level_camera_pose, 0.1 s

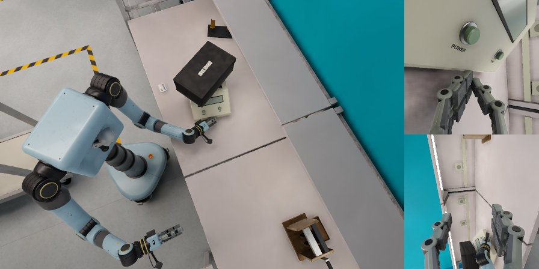R -105 1058 -99, 89 23 39, -21 97 -9, 62. L 65 1265 504, 63 47 62, 53 -84 9, 0. Camera 2103, -1 95 31, 100 1 0
R474765225589523539479597491062 L516816376563547562553416509000

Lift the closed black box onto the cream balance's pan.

R474764226589523539479597490062 L514816379561546564553416510000
